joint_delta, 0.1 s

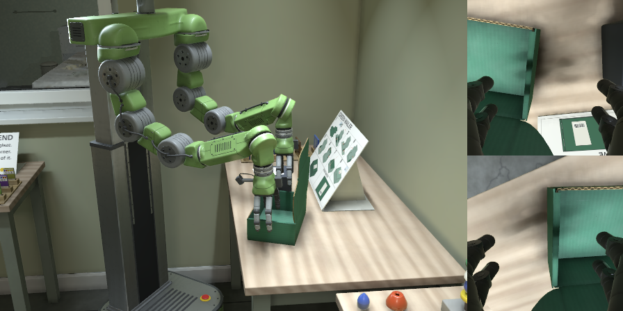R joints -4 13 42 56 57 -136 -49, 589 -140 884, 5 10 -99, -27 96 8, 116, tips 18 -65 147, 18 67 147, -18 67 147, -18 -67 147. L joints -8 -10 64 60 57 -144 -2, 518 132 905, 6 -2 -100, -38 93 -4, 119, tips 18 68 147, 18 -67 147, -18 -67 147, -18 67 147. Torso joints 710. Base. Camera 1237 -1398 1599, -49 80 -34, 86 52 -2

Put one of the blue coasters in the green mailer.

R545442547520616489491485t500507499i500490499m500489499r500510499 L576425581512536479575484t500491499i500510499m500510499r500489499 B500500500
